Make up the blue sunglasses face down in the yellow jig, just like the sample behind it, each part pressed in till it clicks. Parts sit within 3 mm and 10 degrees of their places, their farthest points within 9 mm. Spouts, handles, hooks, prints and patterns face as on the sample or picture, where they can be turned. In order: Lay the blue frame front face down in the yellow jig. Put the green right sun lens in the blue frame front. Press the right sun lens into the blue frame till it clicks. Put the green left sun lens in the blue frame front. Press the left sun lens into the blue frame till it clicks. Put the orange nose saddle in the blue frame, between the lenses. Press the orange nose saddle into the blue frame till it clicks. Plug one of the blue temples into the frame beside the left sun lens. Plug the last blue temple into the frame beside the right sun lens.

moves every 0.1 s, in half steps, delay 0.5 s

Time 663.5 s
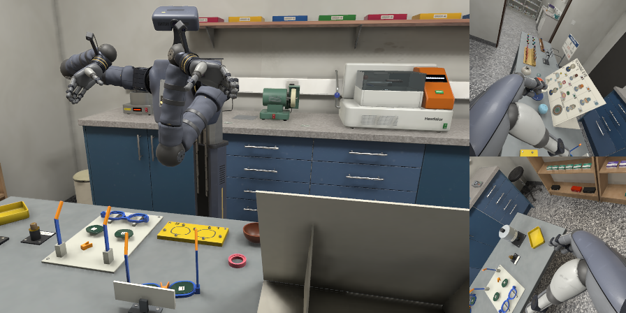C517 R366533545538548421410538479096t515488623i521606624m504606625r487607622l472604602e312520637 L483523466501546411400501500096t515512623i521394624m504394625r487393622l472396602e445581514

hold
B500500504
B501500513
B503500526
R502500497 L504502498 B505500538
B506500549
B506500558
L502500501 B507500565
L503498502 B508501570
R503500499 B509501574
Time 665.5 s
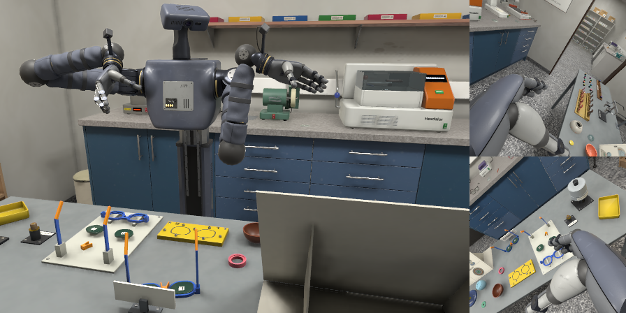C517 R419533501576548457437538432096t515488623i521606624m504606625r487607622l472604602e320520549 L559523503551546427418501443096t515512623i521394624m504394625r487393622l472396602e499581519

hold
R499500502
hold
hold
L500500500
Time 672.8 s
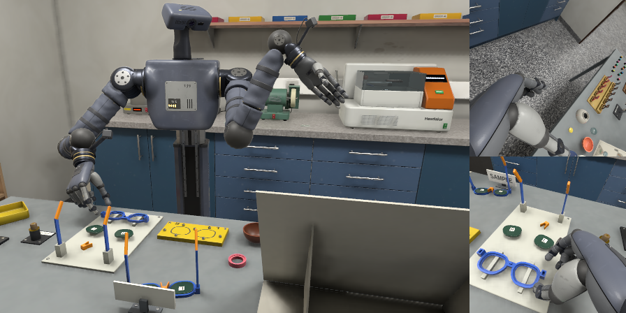C517 R404607463549587490480500402023t515520624i516571625m506544574r490540566l479539559e341590556 L572528492535552422435453440096t515512623i521394624m504394625r487393622l472396602e501563512

Rt501519494i502484494m500500497r500500497l500500498 L518512462485498533500
Rt500501500i500499500m501500500r500500501l500500501 L518512462485496533500e507448490
Rt499492503i498508503m500500502r500500501l500500501 L519512460486496532500e499434490
Rt499488504i498512504m500500502 L519512460486496532500e496428492
L516512461485496533500
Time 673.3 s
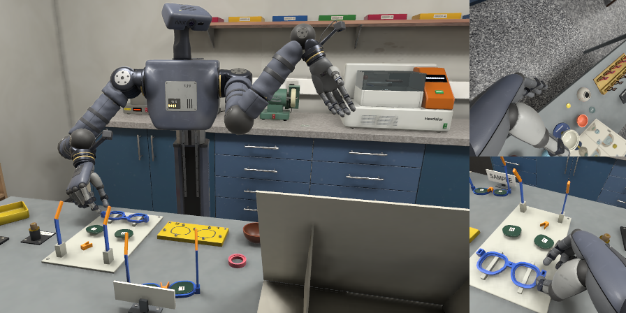C517 R404607463549587490480500402010t515528624i516564625m506544574r490540566l479539559e341590556 L576531480521549415457427447096t515512623i521394624m504394625r487393622l472396602e502550508

L516512461485498533500
L519512460485496533500
L519514460485496533500
L518514462485496533500
L516512461485496533500
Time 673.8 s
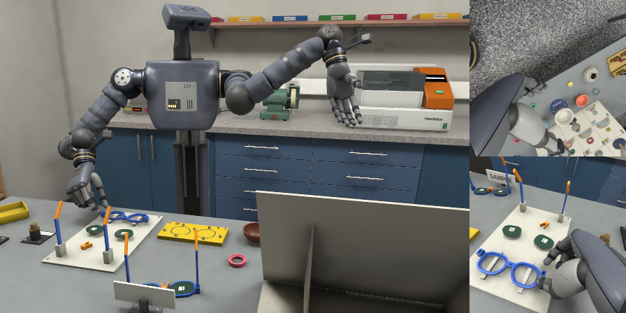C517 R404607463549587490480500402012t515528625i515565625m506544574r490540566l479539560e341590556 L581534469509541409485410458096t515512623i521394624m504394625r487393622l472396602e504534506

L516512461486498532500
L518514462486498532500e541470510
L518516462485496533500e542462513
L517514463486496532500
L512508472490498522500
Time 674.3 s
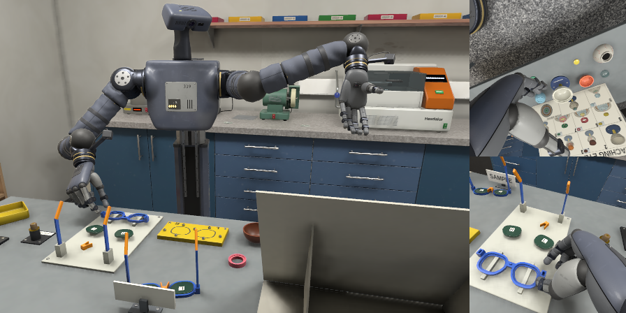C517 R404607463549587490480500402012t515527625i515566625m506544574r490540566l479539560e341590556 L586538457501529404517406471096t515512623i521394624m504394625r487393622l472396602e514525507

L508504481493498514500
L503502492497498508500
hold
L499500502
hold
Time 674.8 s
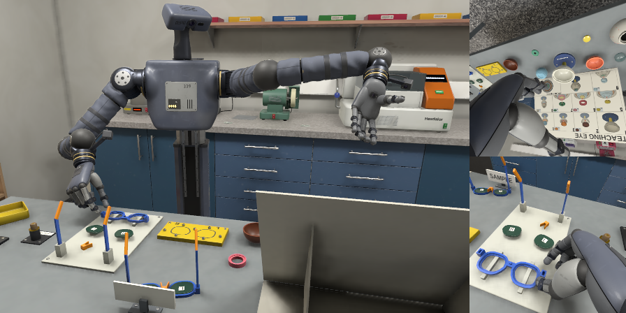C517 R404607463549587490480500402012t515527625i515566625m506544574r490540566l479539560e341590556 L590541447497516401544412484096t515512623i521394624m504394625r487393622l472396602e525518511

R500502500
R500508500
R501514503
R501516503
R499516502
R500512500
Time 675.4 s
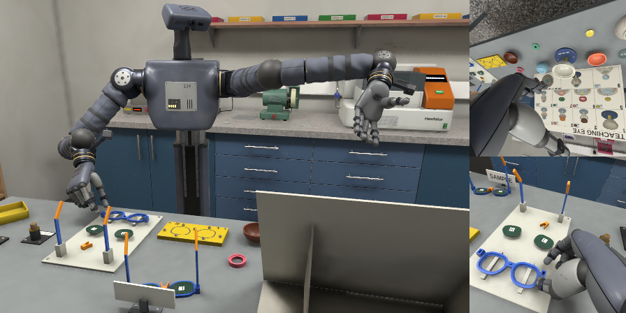C517 R404607463549587490480500402012t515527625i515566625m506544574r490540566l479539560e341590556 L590541446497515401547413485096t515512623i521394624m504394625r487393622l472396602e527518511

R500504500
hold
Rt500506500i500496500
Ri500495500
Rt500506500i500495500
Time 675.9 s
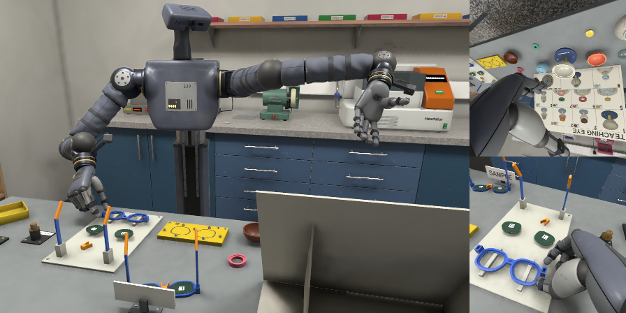C517 R404610463549587490480500402012t515527625i515566625m506544574r490540566l479539560e342591557 L590541446497515401547413485096t515512623i521394624m504394625r487393622l472396602e527518511

Rt500506500i501494500
Rt500505500i501495500
Rt500506500i501494500
Rt500505498i500495498
Rt501511496i501489496m500500497r500500497l500500498
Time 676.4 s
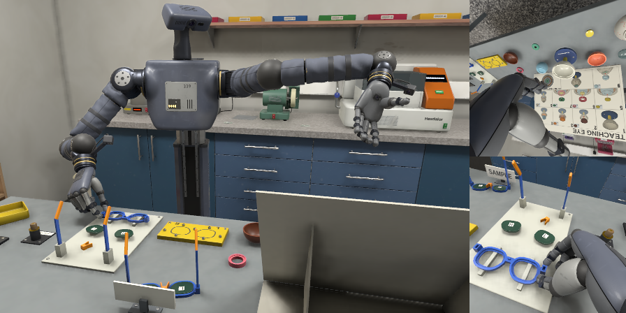C517 R404611463549587490480500402005t515533625i515561626m506544574r490540566l479539560e342591557 L590541446497515401547413485096t515512623i521394624m504394625r487393622l472396602e527518511

Rt502515494i503485494l501500497
R500492500m500500497r500500497
R500482500t502515495i503485495m500500497r500500497l501501497
R504470498i502485494m500500497r500500497
R511464498m500500497r500500497l500500498
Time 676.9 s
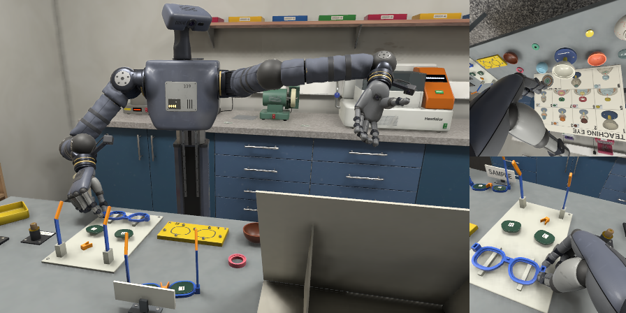C517 R404611463549587490480500402000t515536625i516558626m506544573r490540565l479539558e341591557 L590541446497515401547413485096t515512623i521394624m504394625r487393622l472396602e527518511

R527472492m500500497r500500497l500500498
R544488484
R564496475m500500497r500501497l500501498
R579498471
R587500466m500500497l500501498
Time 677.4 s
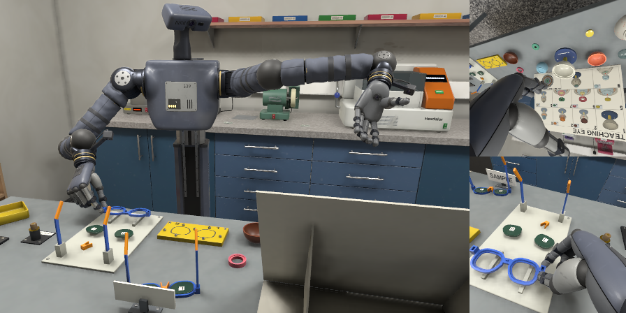C517 R405605463549587490480500402000t515536624i517558626m506544568r490540561l479540555e342590555 L590541446497515401547413485096t515512623i521394624m504394625r487393622l472396602e527518511

R592500465
R592500465m500501498r499501499l500501499
R591500467e572490456
R586500468
R576498471t503515495r500502499
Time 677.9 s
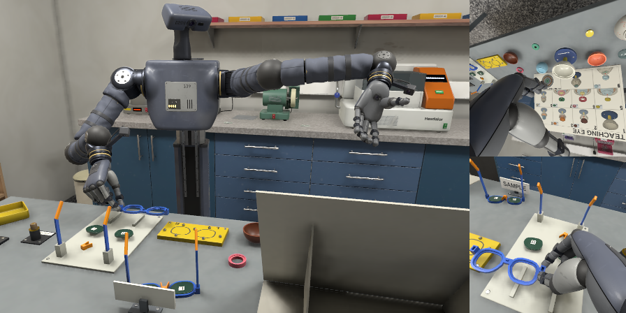C517 R423603456549587490480500402000t515536624i517558626m507544564r490541557l478541552e356592543 L590541446497515401547413485096t515512623i521394624m504394625r487393622l472396602e527518511

R560502478
R542508484
R522512493
R508514498
R501510498
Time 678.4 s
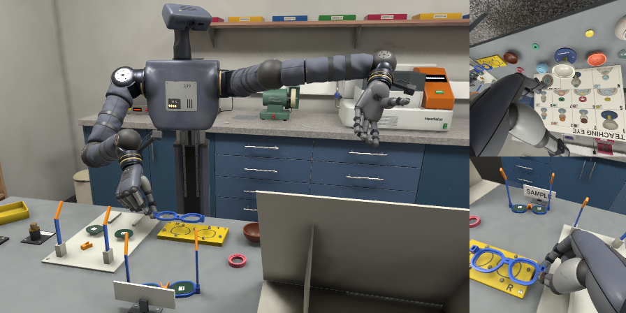C517 R448603447549587490480500402000t515536624i517558626m507545562r490542556l478542551e377589532 L591541446497515401547413485096t515512623i521394624m504394625r487393622l472396602e527518511

R500504500
hold
hold
R497506501
R494512501500502500500
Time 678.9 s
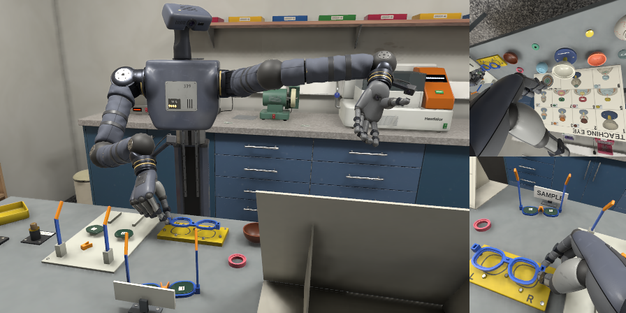C517 R454606445549587490480500402000t516536625i517558626m507545562r490543555l478542551e382589531 L590541446497515401547413485096t515512623i521394624m504394625r487393622l472396602e527518511

R494516501
R497516501502502501500
R497516501
R500512500t502512496i501489496
Rt501504499i500496499
Rt500499500i500501500
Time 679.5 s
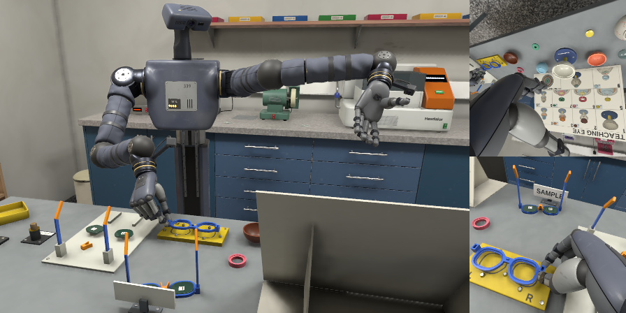C517 R454608445549587489479500402000t516536625i517558626m507545562r490543555l478542551e382590532 L591541446497515401547413485096t515512623i521394624m504394625r487393622l472396602e527518511

Rt500498500i500502500
Rt500497500i500503500
Rt500496500i500504500
Rt500495500i499504500m500499505r500498504l500498504
Rm500499506r500499503l500499503
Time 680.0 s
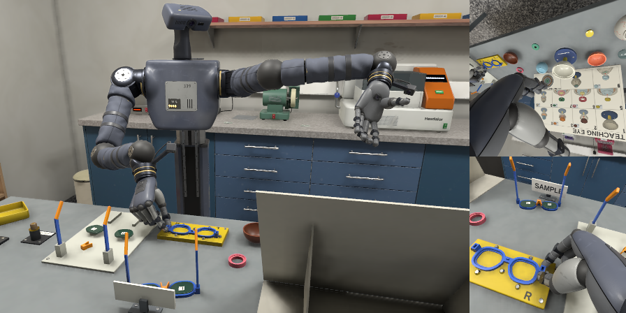C517 R453611445548587490479501402001t516535625i517558626m507545562r490543555l478542551e382591532 L591541446497515401547413485096t515512623i521394624m504394625r487393622l472396602e527518511

Rt500498500i499501500m500501507r500498506l501498505
Rm500500506l500500503
Rm500499505l500500503
Ri499500500m500499504r500500502l500500502
Rr500500502
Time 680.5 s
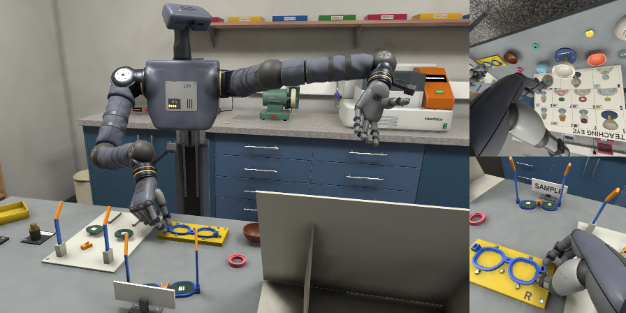C517 R453611445548587490478501402009t516530625i516564626m507544565r490542558l478541553e382591532 L591541446497515401547413485096t515512623i521394624m504394625r487393622l472396602e527518511

Rr500500502l501500501
Rr500500502l501500501
Rr500500502
R500492500l500499501
R498482499
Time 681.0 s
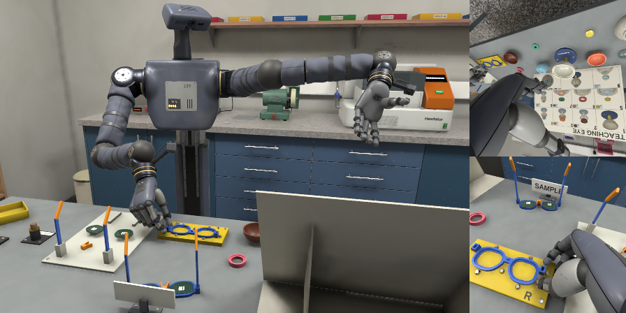C517 R453611445548587490478501402010t515529625i515565626m507543574r490540564l478540558e382591532 L591541446497515401547413485096t515512623i521394624m504394625r487393622l472396602e527518511

R494474498
R485472497499496502500t500497500i500503500
R469480492501492503500t500489500i500511500
R451494487501490503500i500511500e459484492
R433504482501488506500
R422504480500484507500
R428502481500484507500
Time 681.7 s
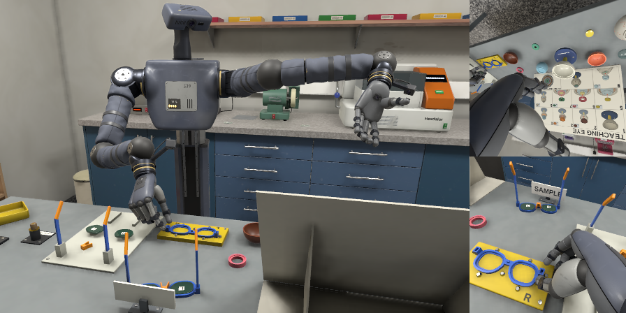C517 R452607445548587490479500402010t515529625i515565626m507543574r490540566l478539559e381589531 L591541446497515401547413485096t515512623i521394624m504394625r487393622l472396602e527518511

R441504485501488506500
R459502490501492503500
R476500493499494502500
R489500498
hold
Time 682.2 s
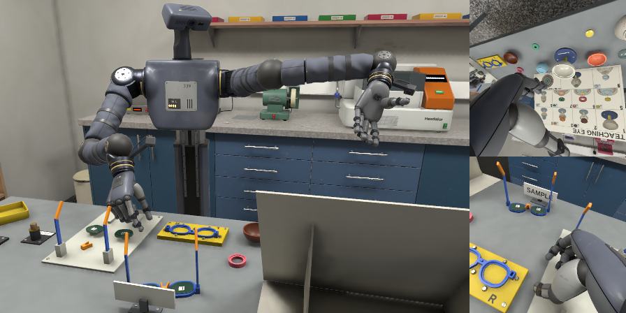C517 R436606440544590496491500400027t515518625i515576626m507543574r490540566l478539559e369585530 L590541446497515401547413485096t515512623i521394624m504394625r487393622l472396602e527518511

hold
hold
R500504500
R500510500
R502516501
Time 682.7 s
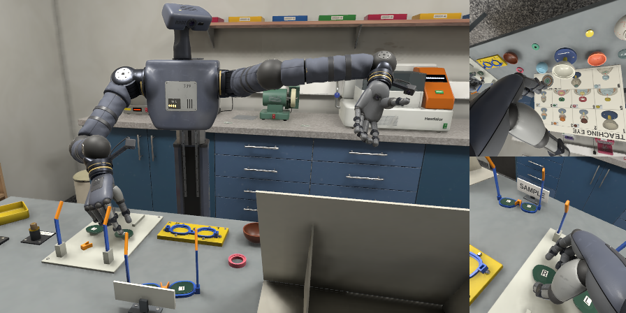C517 R428607438542591498497500400027t515518625i515576626m507543574r490540566l478539559e365583530 L591541446497515401547413485096t515512623i521394624m504394625r487393622l472396602e527518511

R502516501
R500514500
R500512500
hold
hold
Rt500506500i500494500
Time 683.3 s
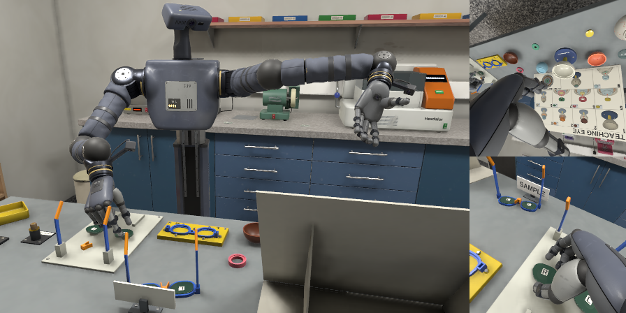C517 R428609438542591498497500400027t515518625i515576626m507543574r490540566l478539559e366584530 L590541446497515401547413485096t515512623i521394624m504394625r487393622l472396602e527518511

Rt500507500i500493500
Ri500493500
Rt500505500i500493500
Rt500504499i501494499
Rt500508498i501491498m500500498r500500498l501500498
